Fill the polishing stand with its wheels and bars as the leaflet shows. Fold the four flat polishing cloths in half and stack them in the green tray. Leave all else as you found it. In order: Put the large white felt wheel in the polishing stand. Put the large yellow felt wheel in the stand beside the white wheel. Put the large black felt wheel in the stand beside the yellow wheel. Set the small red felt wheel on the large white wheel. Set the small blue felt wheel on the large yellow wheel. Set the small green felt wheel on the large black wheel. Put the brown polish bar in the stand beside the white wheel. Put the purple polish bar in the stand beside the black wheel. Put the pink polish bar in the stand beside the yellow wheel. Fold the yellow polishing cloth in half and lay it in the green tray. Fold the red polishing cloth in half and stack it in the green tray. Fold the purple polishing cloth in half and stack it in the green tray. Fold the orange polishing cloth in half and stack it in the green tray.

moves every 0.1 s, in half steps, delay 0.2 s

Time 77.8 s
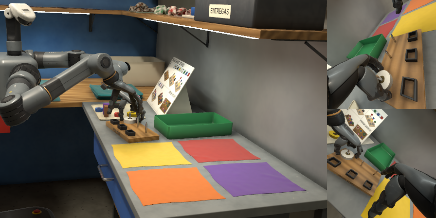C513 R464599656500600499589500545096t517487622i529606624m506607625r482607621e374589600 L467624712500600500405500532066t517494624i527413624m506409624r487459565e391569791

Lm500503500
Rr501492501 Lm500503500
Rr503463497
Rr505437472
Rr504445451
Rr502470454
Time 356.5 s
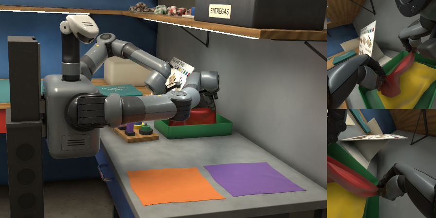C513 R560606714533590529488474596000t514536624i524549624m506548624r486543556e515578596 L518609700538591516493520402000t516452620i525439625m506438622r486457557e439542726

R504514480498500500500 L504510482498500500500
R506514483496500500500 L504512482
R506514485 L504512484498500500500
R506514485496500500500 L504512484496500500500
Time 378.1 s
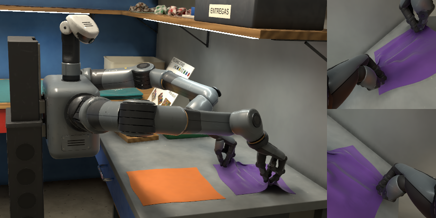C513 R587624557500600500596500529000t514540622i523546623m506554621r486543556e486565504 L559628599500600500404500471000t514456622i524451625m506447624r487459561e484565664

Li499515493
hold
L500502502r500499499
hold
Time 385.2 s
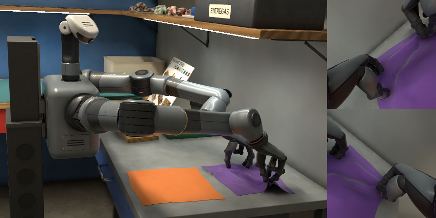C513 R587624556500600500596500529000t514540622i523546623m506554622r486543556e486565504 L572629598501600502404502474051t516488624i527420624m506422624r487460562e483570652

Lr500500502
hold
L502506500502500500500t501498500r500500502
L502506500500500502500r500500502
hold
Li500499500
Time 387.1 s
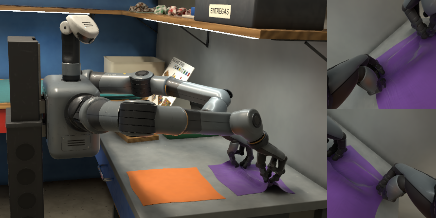C513 R587624556500600500596500529000t514540622i523546623m506554621r486543556e486565504 L572629598501600502404501474005t519457617i525434623m506437620r487459563e483570652

Lt500494499i499510498m500507499
L498506500t500496500r500499497
L500500500500500500500t498520508i500495503m500490505r500500507
Lt498519507i501494503r500501508
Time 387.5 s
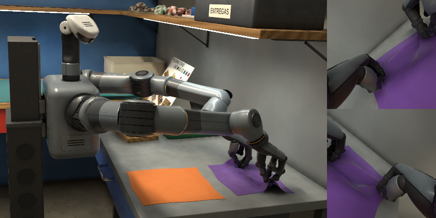C513 R587624557500600500596500529000t514540622i523546623m506554622r486543556e486565504 L572629598501600502404501474000t519450616i525441622m506446620r487459559e483570652

Lt498518506i501493502m500490504
Lt499511503i501492502r500500503
Lt498512503i501492502
Lt498513503
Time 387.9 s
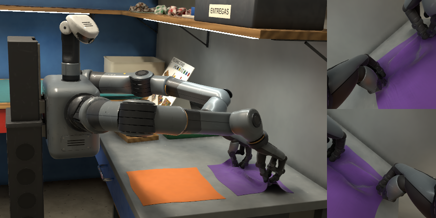C513 R587624557500600500596500529000t514540622i523546623m506554622r486543556e486565504 L572629598501600502404502473006t518461621i525440624m506438624r487460566e483570652

Lt498514502
Lt498514502i501494501
Lt498515503
Lt497515503
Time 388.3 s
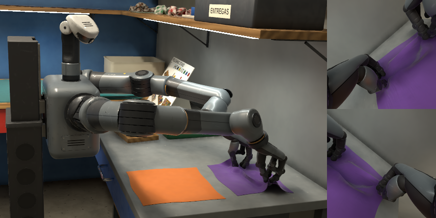C513 R587624557500600500596500529000t514540622i523546623m506554622r486543556e486565504 L573629598502600502404502473011t518464622i525437625m506437625r487460567e483570652

Lt497515503
hold
Lt497513502i500498500
Li500500499
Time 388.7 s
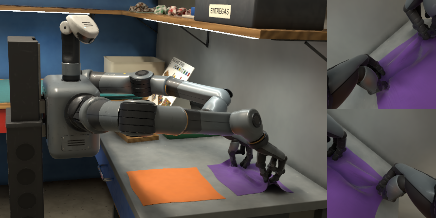C513 R587624557500600500596500529000t514540622i523546623m506554622r486543556e486565504 L573629598502600502404502473017t517469623i525434625m506437625r487460567e483570652

Li500501499
Lt498511501i500504500
Li500504500
Lt498510501
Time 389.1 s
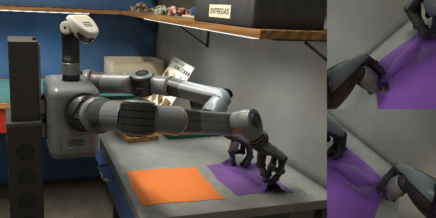C513 R587624557500600500596500529000t514540622i523546623m506554622r486543556e486565504 L573628598501600502404502473020t517471624i525433625m506437625r487460567e483570652

R500496500 L496504500t498515500i500496500m500494500
R500492500 L494500501500500500500t498522499i501489500m500489500
R498484502500500498500 L494494503498500498500t499529497i502484500m500484500
R498480502500500496500 L495486507t500529496i502483500m500483500
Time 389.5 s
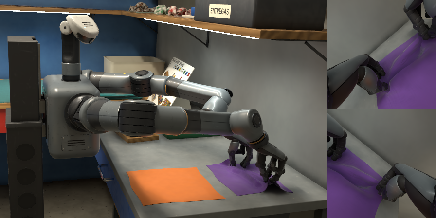C513 R587624557500600500596500529000t514540622i523546623m506554622r486543556e486565504 L573628598501600502404502473021t516474624i525436625m506436625r487460567e483570652

R496476502500500496500 L496478514496498498500t501521496
R496472503500500496500 L494476513494498497500t501511497
R496470503500500496500 L494476515494498497500t501492502
R494470503500500496500 L492476517494500497500t501486503
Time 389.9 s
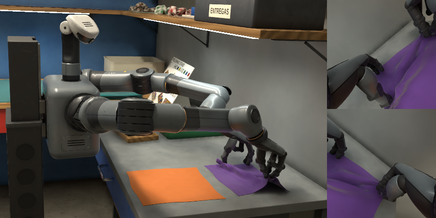C513 R587620557502600501596498529000t514540621i523546623m506554622r486543556e485563504 L572626600502600500404502473073t516506621i527417625m506417625r487460567e484568656

R491470505503500494500 L492476519495500495500t500486503
R491468505503500494500 L492476519495498495500t500490501
R492468503503500494500 L492476519494498497500
R494468503501500494500 L489476521494500499500
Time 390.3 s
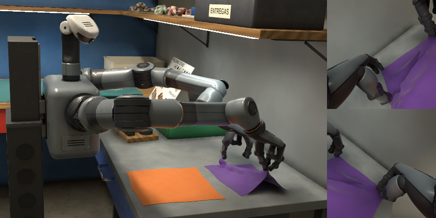C513 R585613558505600502596494529000t514540621i523546623m506554622r486543556e482561503 L570621603505600496404504472066t517497623i527415625m506415625r487460567e484564664

R492468503501500492500 L489476523492500497500
R487466505503498492500 L487476525492500497500
R484464502503498490500 L485476528492500497500
R479464504503498490500 L482474532490500497500
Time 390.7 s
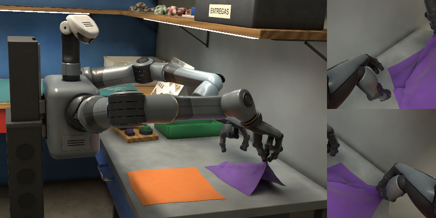C513 R584606558510599503595489529000t514540621i523546623m506554622r486543556e479559502 L568616607508599491404505471060t517492623i527415625m506415625r487460567e483560673

R478464501503498490500 L482474534490500497500
R476462501503498488500 L480476536488500497500
R472462501503498488500 L480476536488500499500
R470462500503496488500 L478476536488500499500
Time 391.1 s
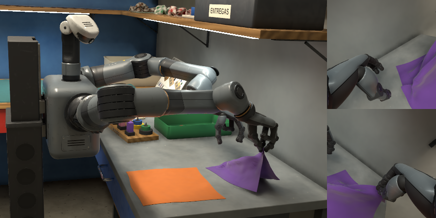C513 R580598559518598505594482530000t514540621i523546623m506554622r486543556e472555501 L565610614511598485405506471060t517492623i527415625m506415625r487460567e480557684

R470462500503496490500 L478476536488500497500
R470464502503496492500 L480478534488500497500
R471466503503496492500 L480478530488500499500
R471466503503496494500 L479480526488500499500
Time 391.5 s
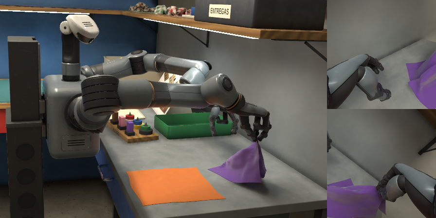C513 R574590559526596508591473531000t514541621i523546623m506554622r486543556e462550500 L560605621513596476405506470060t517492623i527415625m506415625r487460567e475555697

R469466504502496496500 L477480525488500499500
R465466506500496498500 L475478525486500498500
R461466507500496498500 L471476523486500498500
R459466507502494498500e464504498 L467478522486500498500
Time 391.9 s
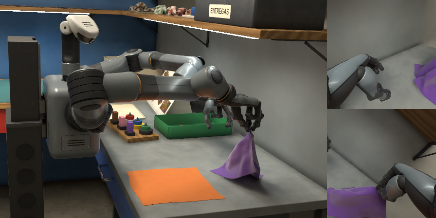C513 R569584560530595511589468533000t514541621i523546623m506554622r486543556e454547500 L556601626515594468405505470060t517492623i527415625m506415625r487460567e470555706

R459466507502494498500 L464478518486500498500
R459466509500492498500 L464480516486502498500
R458468511500492498500 L464480516486500498500
R460470513500494500500 L462480514486500500500
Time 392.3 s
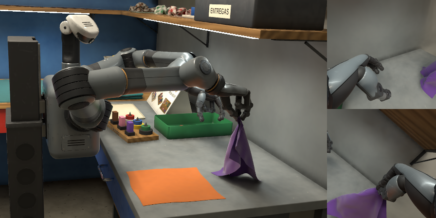C513 R559575561531594514587466536000t514541621i523546623m506554622r486543556e446547500 L548595631517589457405503469060t517492623i527415625m506415625r487460567e463555715

R462472514500494500500 L461482509488500501500
R466476514500492500500 L463484508488500499500
R468480516502492500500 L465486504488500499500
R472482519502492500500 L470488500488500499500
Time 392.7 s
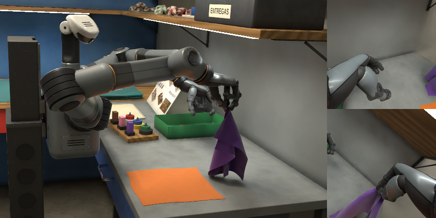C513 R551569564532594515584465541000t514541621i523546623m506554622r486543556e440548500 L540591633518584448405501469060t517492623i527415625m506415625r487460567e455556722

R477486521500492500500 L472490497490500499500
R483492524500492500500 L473492493492500499500
R485494524500492500500 L473494491492500499500
R485494526500490500500 L475494491492500497500
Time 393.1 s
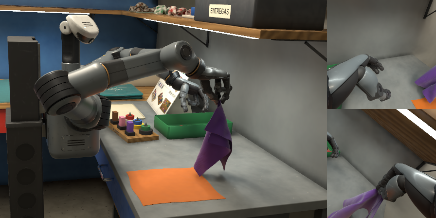C513 R544565568531593517582464545000t514541621i523546623m506554622r486543556e437550499 L533588633519579442405500468060t517492623i527415625m506415625r487460567e449556727

R485494528500490500500 L475494491492500497500
R485496528500490500500 L475494489492500499500
R485496528500490500500 L475494489492500499500
R485496528500490500500 L473494489494500497500
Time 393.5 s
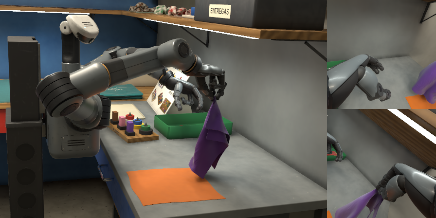C513 R541564574530593519578464551000t514541621i523546623m506554622r486543556e439551499 L528587631521575437405500468060t517492623i527415625m506415625r487460567e446556728

R485496528500490502500t507526488 L473496489494500497500
R482496530500490502500 L473496489494500499500
R484496530500490500500m500492496 L473496489494500499500
R484498530500488500500 L473496489496500498500
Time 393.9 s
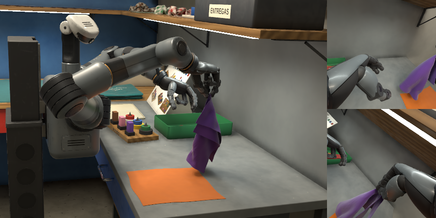C513 R538563579529593521575464556000t514541621i523546623m506554622r486543556e441551498 L523585629522572434405500468060t517492623i527415625m506415625r487460567e444556730

R484498530500488502500 L473498489496500498500
R487498529500490502500 L477498489496500500500
R489498525500492500500 L481500492
R492500517500494500500 L485500494498500500500
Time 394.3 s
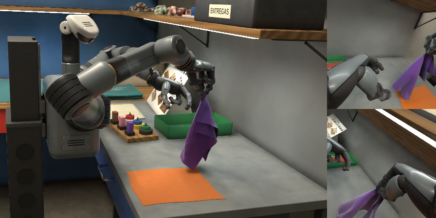C513 R534562587526594523570465563000t514541622i523546623m506554622r486543556e445551498 L516584626523568431405500468060t517492623i527415625m506415625r487460567e442555730

R495500511500496500500 L491498495e496492500
L496500498
hold
hold
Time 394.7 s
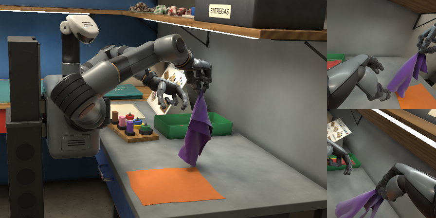C513 R532562590524594524567466566000t514541622i523546623m506554622r486543556e448551498 L513584624524567430405499468060t517492623i527415625m506415625r487460567e441555730

hold
hold
hold
hold
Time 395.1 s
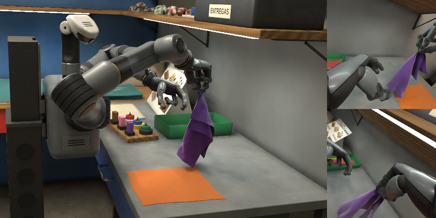C513 R532562591524594524567466566000t514541622i523546623m506554622r486543556e448551498 L513584624524567430405499468060t517492623i527415625m506415625r487460567e441554730

hold
hold
hold
hold
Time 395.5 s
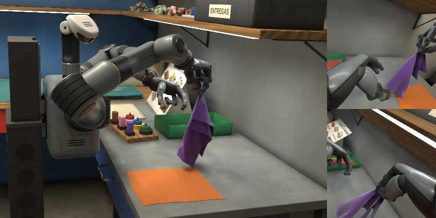C513 R532562591524594524567466566000t514541622i523546623m506554622r486543556e448551498 L513584624524567430405499468060t517492623i527415625m506415625r487460567e441554730

hold
hold
hold
hold
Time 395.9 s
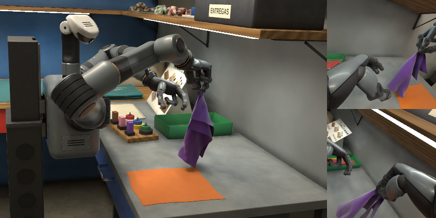C513 R532562591524594524567466566000t514541622i523546623m506554622r486543556e448551498 L513584624524567430405499468060t517492623i527415625m506415625r487460567e441554730

hold
hold
hold
hold
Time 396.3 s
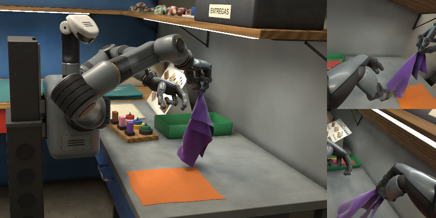C513 R532562591524594524567466566000t514541622i523546623m506554622r486543556e448551498 L513584624524567430405499468060t517492623i527415625m506415625r487460567e441554730

hold
hold
hold
hold
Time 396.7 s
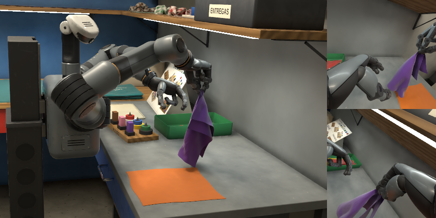C513 R532562591524594524567466566000t514541622i523546623m506554622r486543556e448551498 L513584624524567430405499468060t517492623i527415625m506415625r487460567e441554730

hold
hold
hold
hold
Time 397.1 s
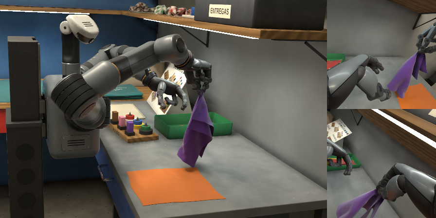C513 R532562591524594524567466566000t514541622i523546623m506554622r486543556e448551498 L513584624524567430405499468060t517492623i527415625m506415625r487460567e441554730

hold
hold
hold
hold
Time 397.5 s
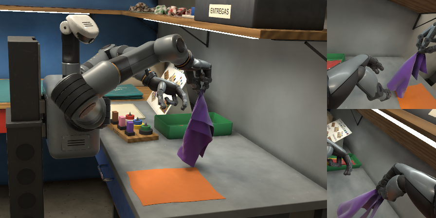C513 R532562591524594524567466566000t514541622i523546623m506554622r486543556e448551498 L513584624524567430405499468060t517492623i527415625m506415625r487460567e441554730

hold
hold
hold
hold
hold
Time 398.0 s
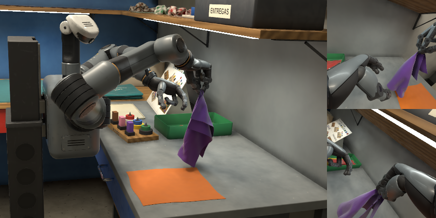C513 R532562591524594524567466566000t514541622i523546623m506554622r486543556e448551498 L513584624524567430405499468060t517492623i527415625m506415625r487460567e441554730

hold
hold
L503508494500496500500
L507516489498494500500
L512526481498490500500
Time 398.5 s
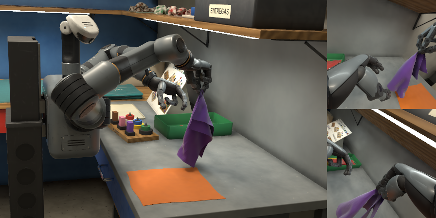C513 R532562591524594524567466566000t514541622i523546623m506554622r486543556e448551498 L513584624524567430405499468060t517492623i527415625m506415625r487460567e441554730

L517534478498488498500
L517536474498486498500
L517536474498486498500
L517536474498486498500
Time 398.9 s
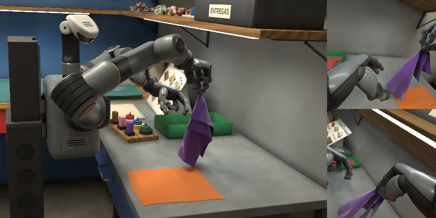C513 R532562591524594524567466566000t514541622i523546623m506554622r486543556e448551498 L516590621529566431408500462060t517492623i527415625m506415625r487460567e448555727

L517538474498486500500
L517538474498488500500
L519534474498490498500
L517534472500492500500
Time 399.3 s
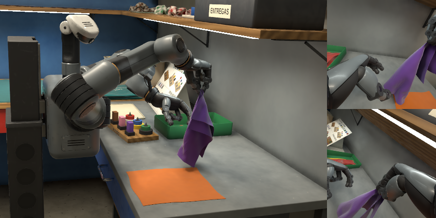C513 R532562591524594524567466566000t514541622i523546623m506554622r486543556e448551498 L520598615536565433412500452060t517492623i527415625m506415625r487460567e459558720

L517532472
L517530472500498500500
L515526476
L510518481
